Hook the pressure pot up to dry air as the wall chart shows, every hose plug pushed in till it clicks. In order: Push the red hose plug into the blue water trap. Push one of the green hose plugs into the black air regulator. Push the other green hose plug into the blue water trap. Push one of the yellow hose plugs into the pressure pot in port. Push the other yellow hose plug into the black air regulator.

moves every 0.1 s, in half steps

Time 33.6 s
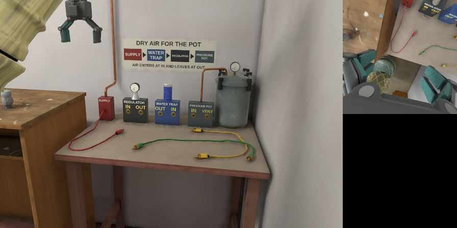C518 R418516520500600500599500487112e471437414

hold
R500500500 B505500494
B516500480
R503502502 B530499463
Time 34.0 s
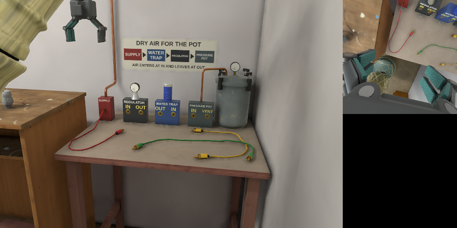C518 R425515521500600500599500483112e473437414

B541498449
B547498442
R503500500 B546498444
B540498451
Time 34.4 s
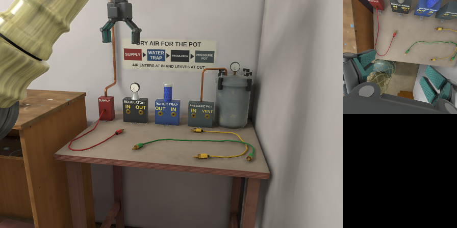C518 R458516525500600500594500467112e486437411

B529499464
B514499483
R490496500
hold
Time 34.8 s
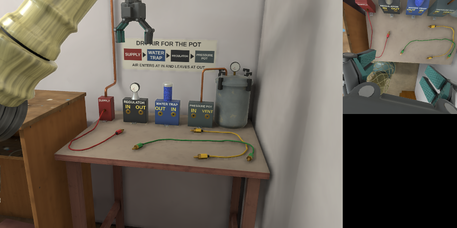C518 R467515525499600500593500462112e491437409

hold
hold
hold
hold
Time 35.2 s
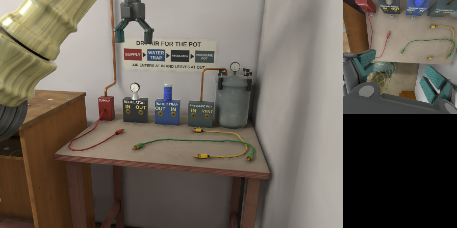C518 R467516525500600500593500462112e490437409

hold
hold
hold
R495518504500500500460 B500500500
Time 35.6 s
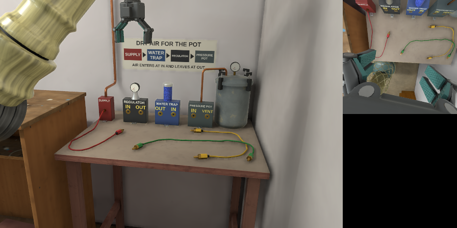C518 R466516525500600500593500462112e490437409

R486538509500500500460
R478562516501502498460
R474580521503504500460e497512538
R470590523503504500473e499518544
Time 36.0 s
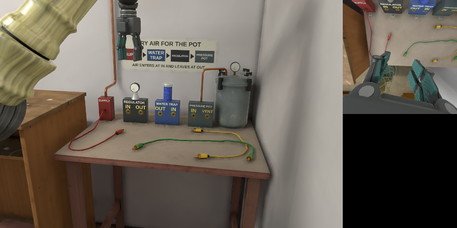C518 R462531529500600501592500461046e489439415

R470594523e494518548
R470594523503504500500e490516550
R469594522504504498500e489518552
R469594522504504498500
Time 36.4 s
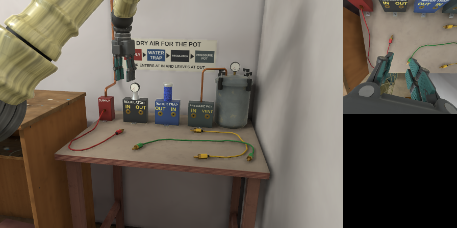C518 R455552534502600502591499458043e487443427

R470594523503504500500
R470592523503504500500e481524558
R470594523504504498500e480526560
R470594523506504499500e476528562
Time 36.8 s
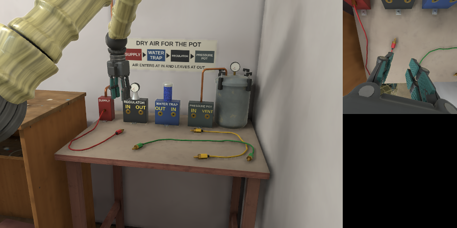C518 R449573539503600504589499455043e482448441

R470592523503504500500e475530564
R470594520503504500500e474534565
R473592520e472536561
R478582516503502500500e476536552
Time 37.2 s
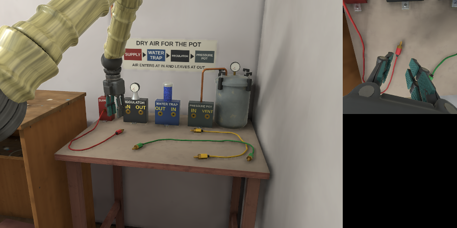C518 R443592543503600505588500453043e476456456

R484566511
R492544504
R499526502
R500512500
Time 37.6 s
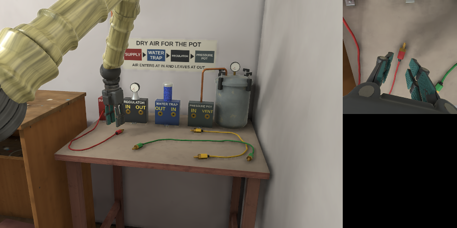C518 R441603545503600506588500453043e473461462

R500506500
hold
hold
hold
hold
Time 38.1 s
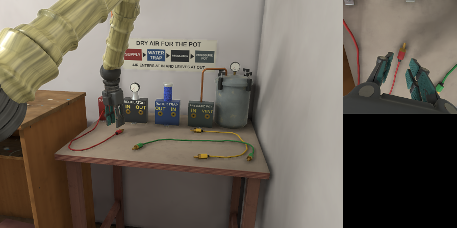C518 R441604545503600506588500453043e473461463

R500516500
R502536501
R503546502e502528521
R502546501
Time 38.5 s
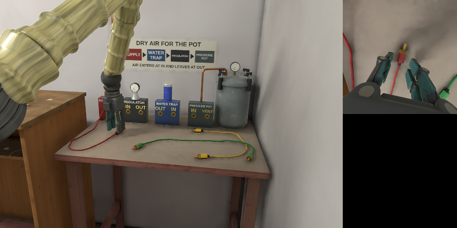C518 R442612545503600506588500453043e472465466

R501534498
R498520499
R498508499
hold
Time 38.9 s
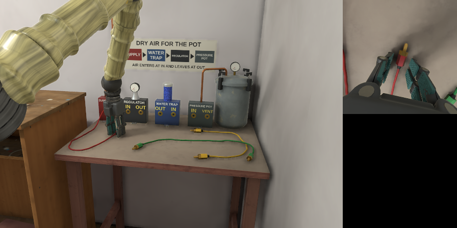C518 R442616545503600506588500453043e472468469

R500500500
R500500500500500500460
R498500499500500500460
R498498499500500500460
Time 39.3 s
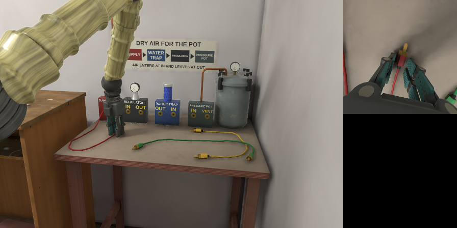C518 R442616545503600506588500453021e472468469

R499498502500500500469
hold
R500500500
hold
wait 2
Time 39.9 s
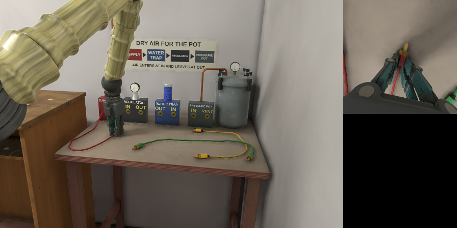C518 R442616545503600506588500453019e472468469

R500478500
R506456502500498500500
R525446504500494500500e536484465
R550450507500492503500
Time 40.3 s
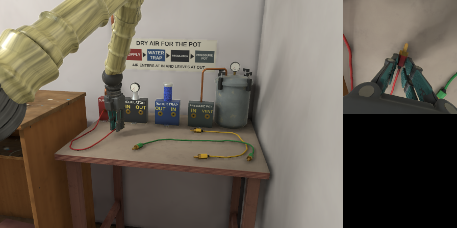C518 R443609545503600506589500454019e475465464

R579466514501488506500
R597484517502482507500
R604494518504480508500e590550453
R607498517504478508500e586556455
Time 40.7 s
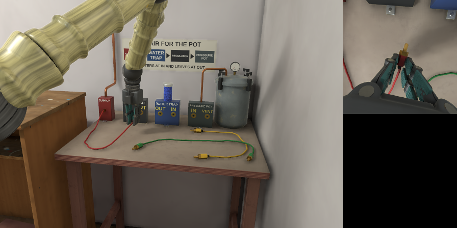C518 R464603549497600508594505466019e493471454

R607500517502478507500e577558460
R606500519504480505500e565558466
R604500521504482505500e554556471
R602500521502484504500e543552480
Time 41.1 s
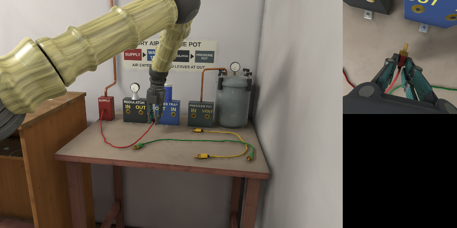C518 R488603553490599509598511482019e508484446

R589498524e526542495
R570500527
R541500528501500498500
R516500522
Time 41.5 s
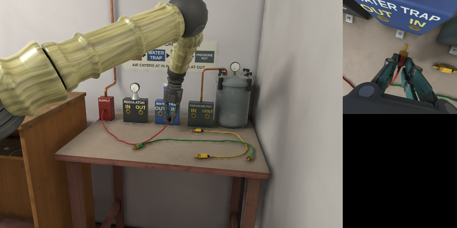C518 R504604559488599508598513486019e512492446

R504496515
R498496509
hold
R499500502
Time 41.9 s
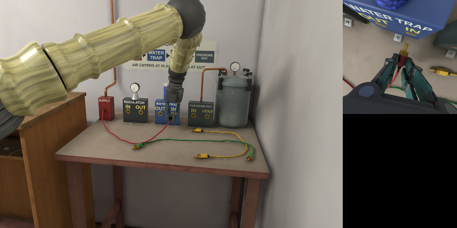C518 R505603561489599509598512485019e511493448

hold
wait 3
R497498500
hold
hold
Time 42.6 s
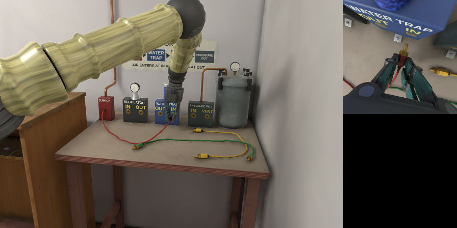C518 R504603561489599509598512485019e511493448

hold
R502500511
R505500524
R505502524
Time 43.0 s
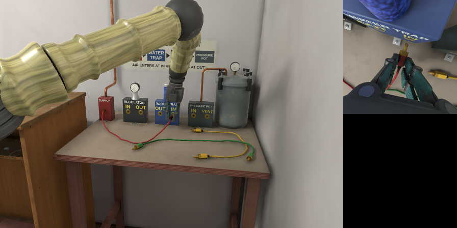C518 R505603564489599509598512486019e510494450

R502500517
R502496517
R501498518
R499500514
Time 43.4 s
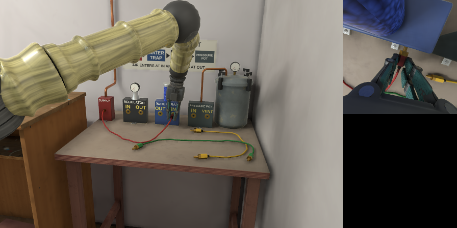C518 R506604568489599508598512485019e508496454

hold
hold
R501498516
R503498530
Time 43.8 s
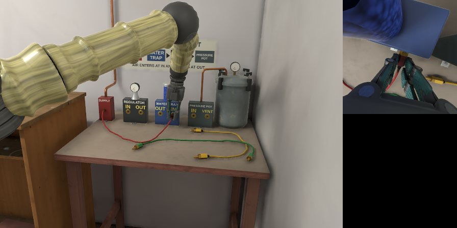C518 R506603569489599508598512485019e507497455

R502498531e491520518
R501498526
R502500524
hold
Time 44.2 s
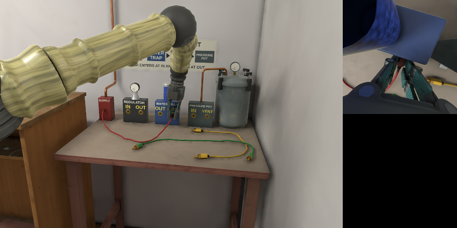C518 R507603571489599506598512485019e506500457

R499500524
hold
hold
R497500510
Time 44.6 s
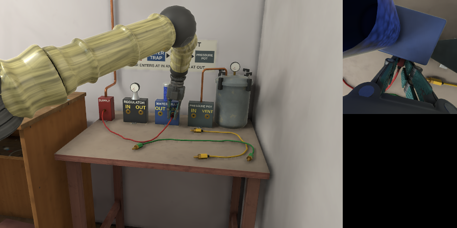C518 R507603571489599506598512485019e506500458

R496500499
R496500499
R496498499
R494498501
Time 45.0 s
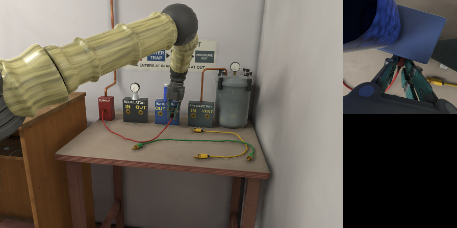C518 R506604570489599508598512485019e507498456

R496498499
hold
hold
R497498498500498500523
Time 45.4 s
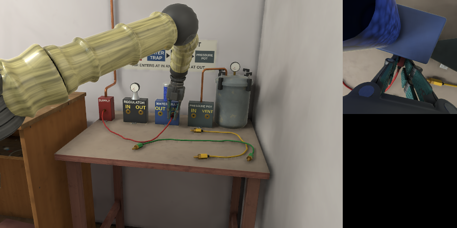C518 R506604570489599508598512485019e507498456

R497498498
hold
R496498502
hold
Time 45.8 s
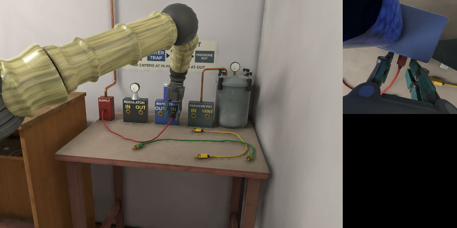C518 R506603570489599508598512486042e507498456

hold
hold
hold
R499482492
R496464479500496500500
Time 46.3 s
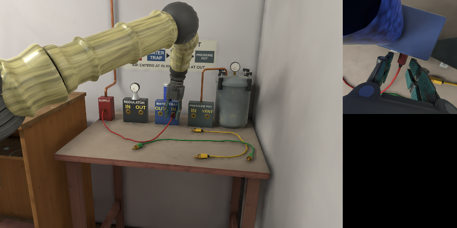C518 R506601569489599508598512486042e507497455

R484450458501476498500
R473448440500454497500e528468446
R466462435500432497500
R466480435500416497500
